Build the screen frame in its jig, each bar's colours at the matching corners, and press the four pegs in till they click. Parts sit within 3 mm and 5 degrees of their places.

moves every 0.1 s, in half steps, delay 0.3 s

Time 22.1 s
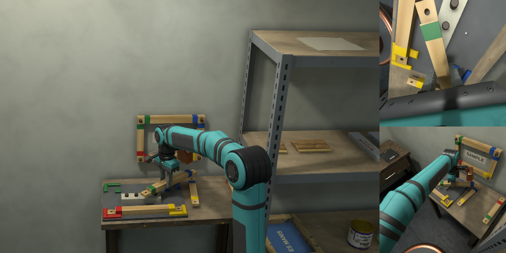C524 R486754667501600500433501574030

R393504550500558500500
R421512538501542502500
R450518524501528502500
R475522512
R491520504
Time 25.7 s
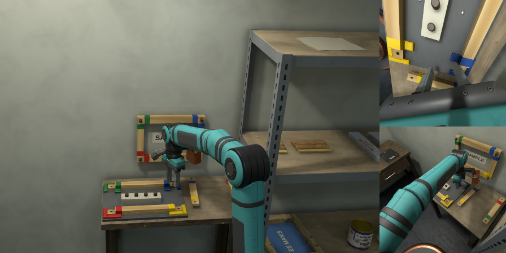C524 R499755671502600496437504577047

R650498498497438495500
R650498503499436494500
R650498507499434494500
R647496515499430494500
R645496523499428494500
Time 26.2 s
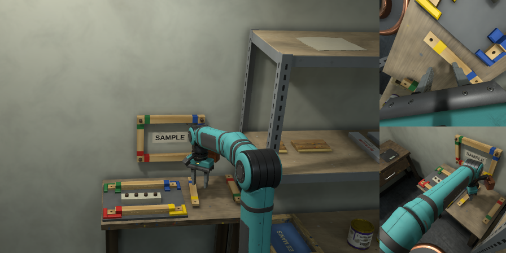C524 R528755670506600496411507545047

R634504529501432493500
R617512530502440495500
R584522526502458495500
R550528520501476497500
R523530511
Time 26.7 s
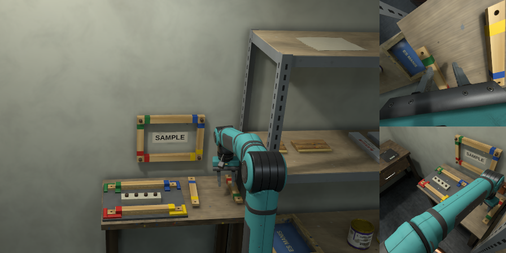C524 R556755674511599500401511500047

R509524505
R504514500
hold
hold
hold
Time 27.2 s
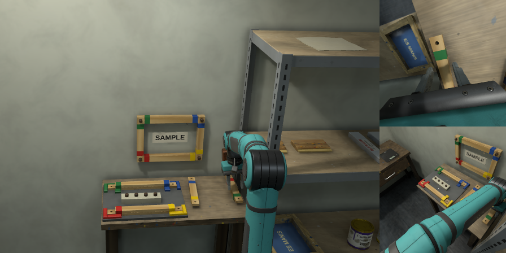C524 R565761677512599502402512485047

hold
hold
R499498498
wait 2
R499506498500496500500
R497516499
R499528498
R502536499500498500500
R504534498
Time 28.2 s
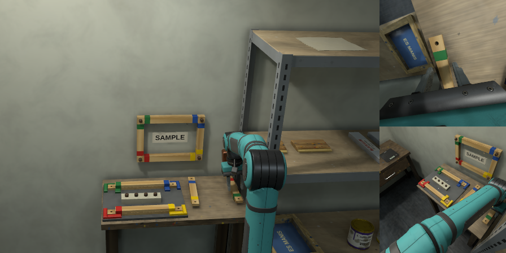C524 R565762677512599502402512485047

R504526498
R504514498
R502506499500500500460
R502502499500500500460
R501500502500500500460
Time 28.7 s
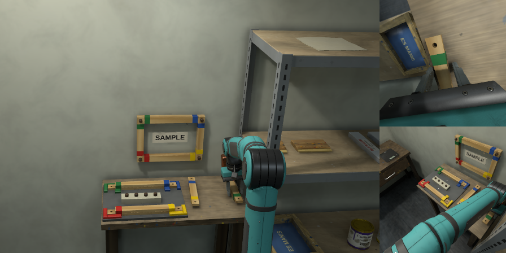C524 R565768678512599502402512483047

hold
hold
hold
hold
hold
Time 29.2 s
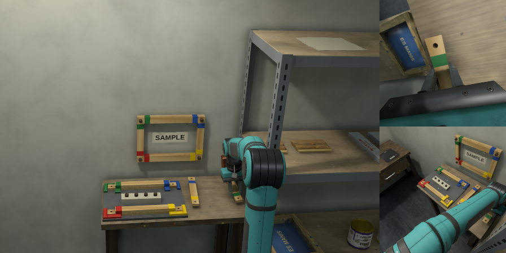C524 R565769678512599502402512483030

hold
R497482499
R494462496500498500500
R479428488500490500500
R460406477500478500500
R427416464500454500500
R396440455501432502500
R373470453499412503500
R361486452499402503500
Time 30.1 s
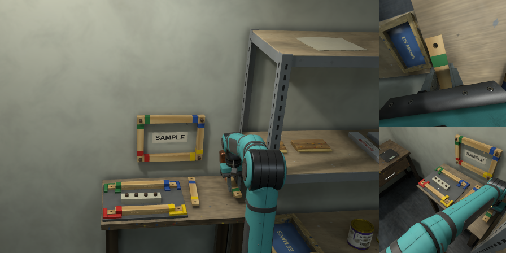C524 R562761677512599502403512479029

R357494456499398503500
R354498460499398503500
R351498463497398504500
R350498466497396504500
R348498471497396504500
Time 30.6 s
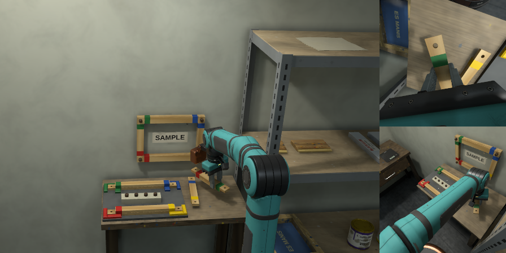C524 R539753668509599508429512431029

R348498476497396504500
R347498478496396502500
R348500480496396502500
R347500483498396501500
R349500486498396501500
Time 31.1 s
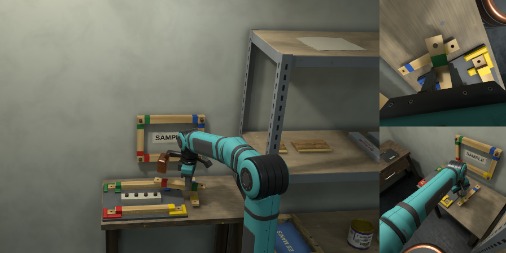C524 R510753662502599510491510401029

R349498491498396501500
R348498493497396499500
R348498498497398499500
R347498501497398499500
R349498504498398501500
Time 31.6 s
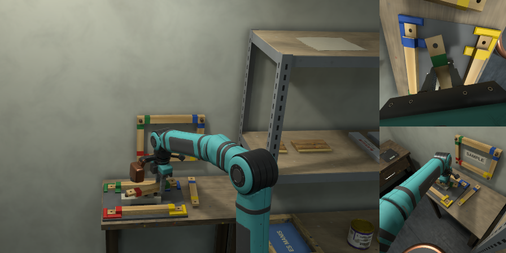C524 R480753659496600507558508419029

R352500507498400501500
R361502507500406500500
R376506506500416500500
R407512505500438500500
R439520503500460500500
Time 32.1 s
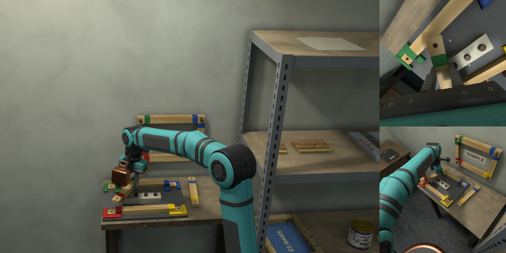C524 R450753660494600502597507475029

R470522501500480500500
R487522500
hold
R501506497
hold
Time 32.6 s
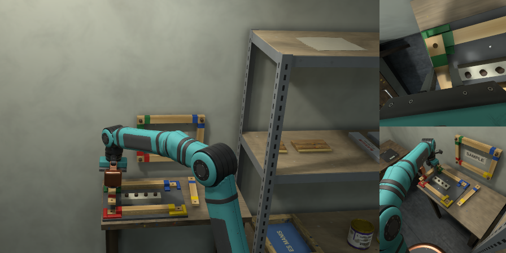C524 R432756661494600499598506516029

hold
hold
hold
hold
hold
R504496498
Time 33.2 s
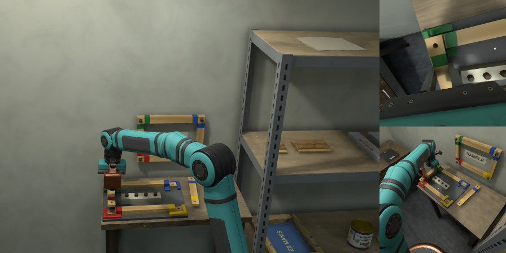C524 R431759661494600499598506517029

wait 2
R500502500506500495500
R500510500512500488500
R499516498514500487500
R501518497
R502514495505498497500
R503510492
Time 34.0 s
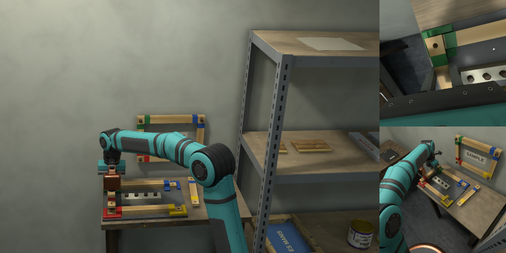C524 R431760661498600502598502518029

R504510494498500501500
R503514496495500498500
R503518501492500497500
R503518501492500497500
hold
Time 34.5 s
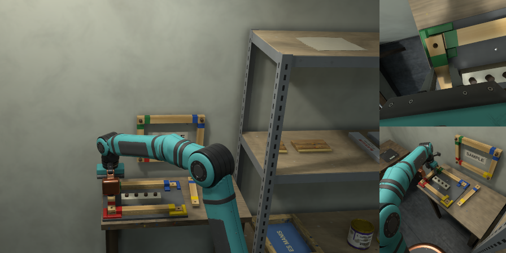C524 R431763660500600505598499518029

hold
hold
hold
R502494499500500500517
R502490499
R501476497
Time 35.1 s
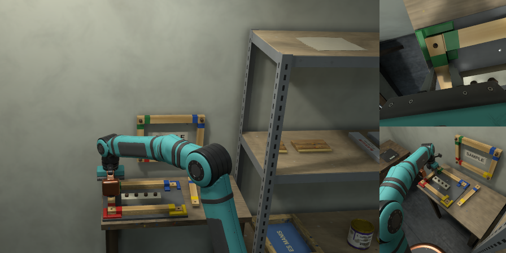C524 R432766661501600501599499517029

R506460499
R532442502
R564432509
R601444516499502503500
R626462521
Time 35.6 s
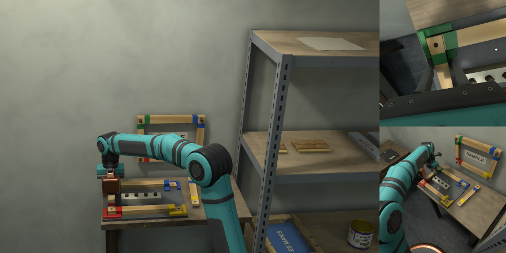C524 R432762661501600501599499517046

R640482523500504500500
R645490525500504500500
R647496524
R649496523500504500500
R647498524500504500500
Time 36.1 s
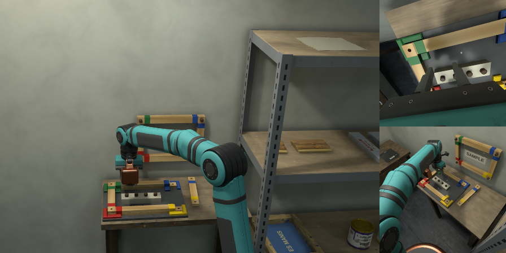C524 R453754665500600500599500516046

R647496524
R647498524500504500500
R647496524500504500500
R647498524501506497500
R647498524
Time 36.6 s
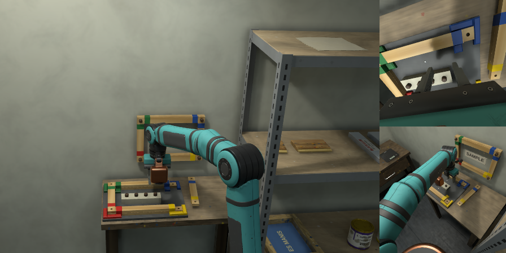C524 R481754670499600500599501514046

R637506522501504497500
R620514520500504500500
R588524513
R555530509
R529530504
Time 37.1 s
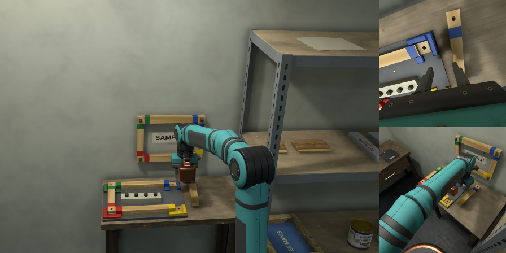C524 R509755675500600500599500511046

R512524501
R504514500
R502506499
hold
hold
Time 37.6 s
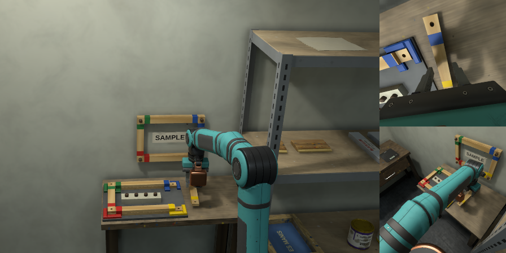C524 R519760677499600500600501510046

hold
R501504497
R501514497
R500528496
R498538496
R498536496
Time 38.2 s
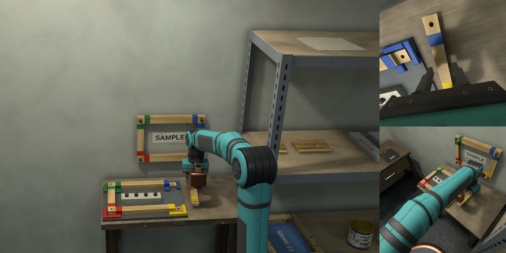C524 R519762677500600500600500510046

R499526498
R501514497
R501506497500500500460
R502502495500500500460
R502500495500500500460
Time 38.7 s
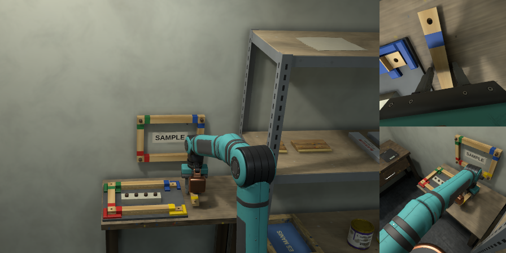C524 R518768677500600500600500510046

R502498495500500500470
hold
hold
hold
hold
R501484497
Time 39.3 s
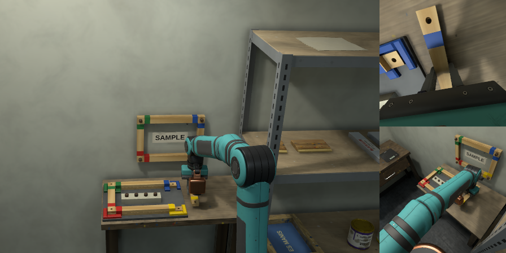C524 R518769676500600500600500510029

R500464496
R489430490500498500500
R473408477
R444414458502494499500
R419440439500490500500
R408476433500488500500
R415502439500490500500
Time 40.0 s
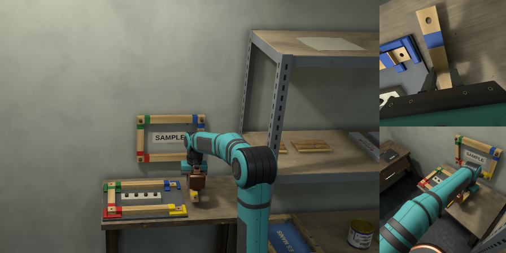C524 R517761675500600500599500510029

R441518455500492500500
R467524474
R488520488
hold
hold
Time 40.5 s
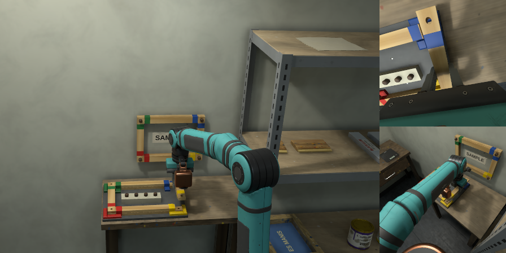C524 R501756664501600500599499516029

R501498497
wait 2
R504506498505500502500
R504516498509500505500
R504522498511502504500
R504522498
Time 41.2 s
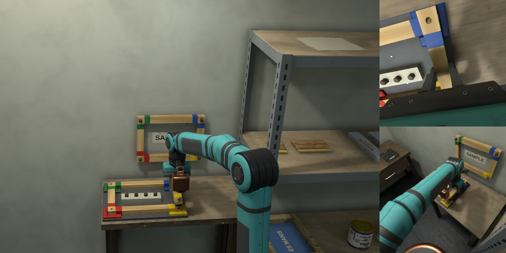C524 R500758663501600500598499518029

R503516496
R502512495
R501510493497500499500
R500512496496500500500
R499512498493500499500
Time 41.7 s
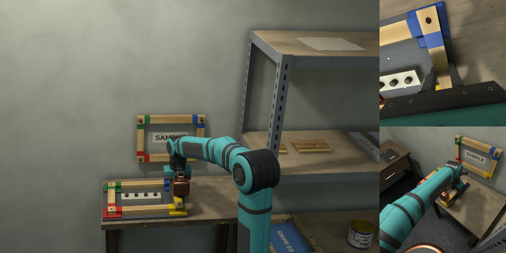C524 R500762663499600505599500517029

R500514500493500499500
R500508500493500499500
R500504500
hold
hold
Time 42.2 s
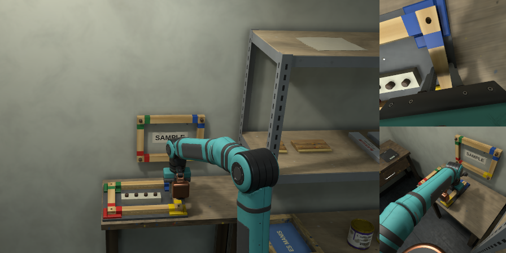C524 R500765662499600502599500517029

R501496497500500500517
R501492497
R501480497
R498466496500502500500
R486446494500512500500
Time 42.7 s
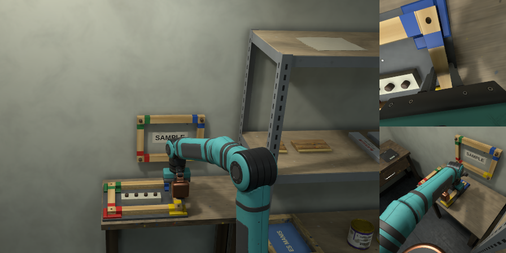C524 R500766663500600500599500517040

R466434490500526500484
R434442483500548500500
R409460477500568500500
R389480473500582500500
R386490471501586502500
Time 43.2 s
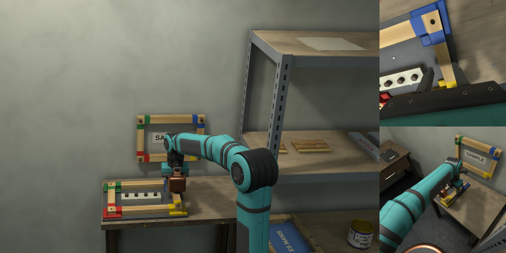C524 R497758662500600500600500509034

R396496473501578502500
R411500476501566502500
R436504482501548502500
R456506488501532502500
R478502491501518502500
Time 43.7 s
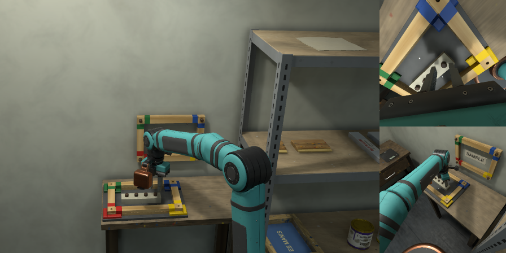C524 R476754657500600500591500458030

hold
hold
hold
hold
R502508499
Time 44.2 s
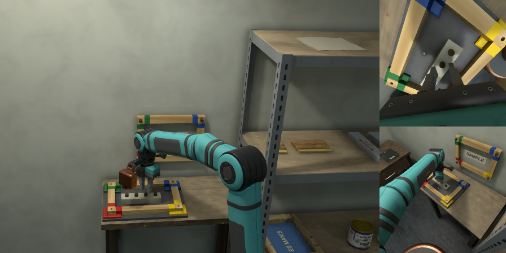C524 R469755655500600501581500441030

R502518499498500501500
R502526499
R502524499
R502518499
R501508497500500500470
hold
R501498497
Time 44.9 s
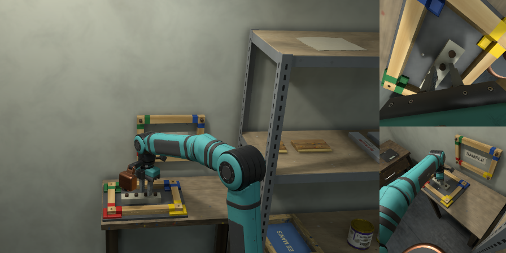C524 R469759655500600500581500441030

hold
R502496499
R502488499
R502476499
R501460497
R505448496500502500500
R524446486500516500500
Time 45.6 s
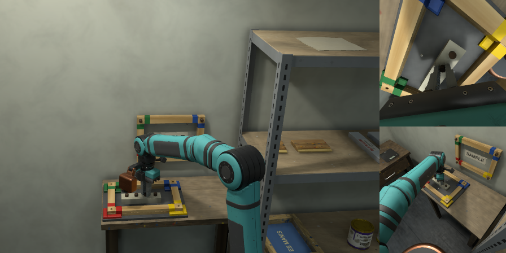C524 R469760655500600500581500441014

R552450475500532500500
R586464461500552500500
R609478450500566500500
R622490441499576498500
R624496440499578498500
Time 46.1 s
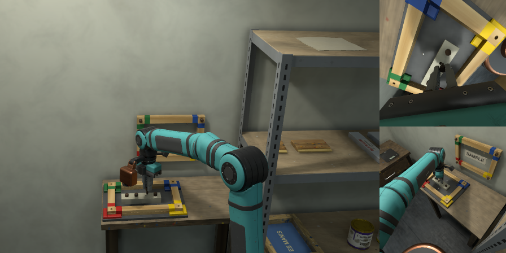C524 R471752654500600500577500436014

R615500444499572498500
R599506452500562500500
R572510465502546499500
R547512477502530499500
R525510488
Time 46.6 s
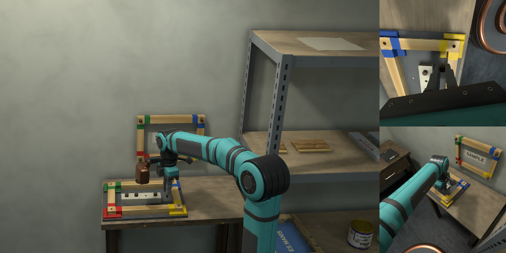C524 R494750644500600499538500408014

hold
hold
hold
hold
R501508497
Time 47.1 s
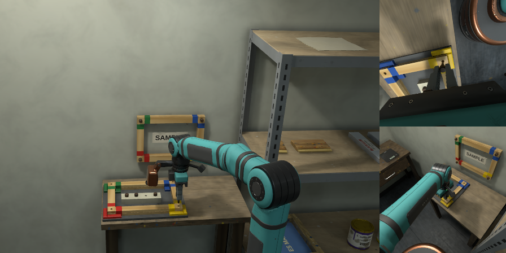C524 R503752640500600500517500402014

R504522498
R504532498
R504536498
R501534497
R501532497
R501530497
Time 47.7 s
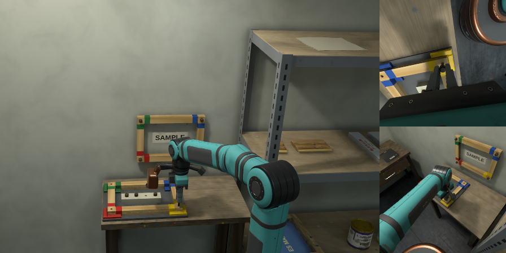C524 R504756639500600500517500402014

R501526497
R501526497
hold
hold
hold
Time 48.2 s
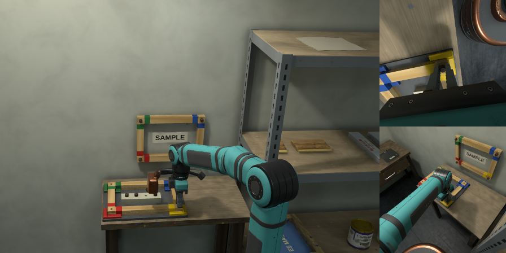C524 R504761639500600500517500402015

R501506497
R501500497497500499516
R501496497
R499490498
R499474498
R495464503
R468462522
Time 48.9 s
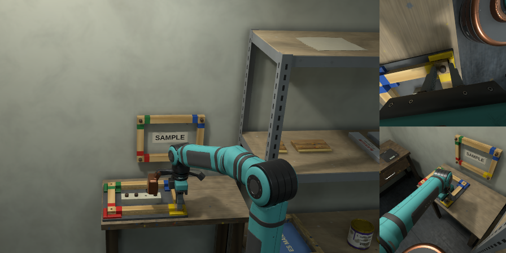C524 R504761639500600499517499402030

R439468543503502501500
R410480561
R399490571500502500500
R402496568500502500500
R413500560
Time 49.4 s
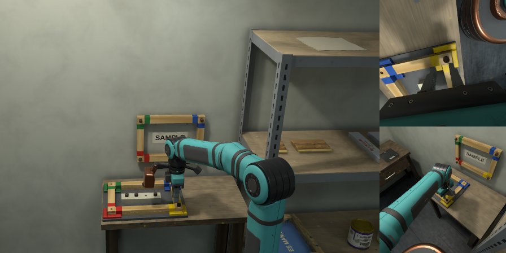C524 R498755643500600500517500401030

R436502542
R458502527
R477502513
hold
hold
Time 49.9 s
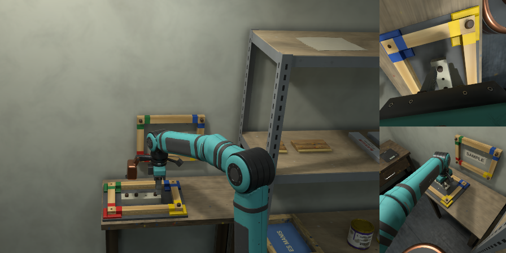C524 R481755655501600499516499401030

hold
R502498499
hold
R502502499
R502512499
R502520499
R500524500
R500520500501502502500
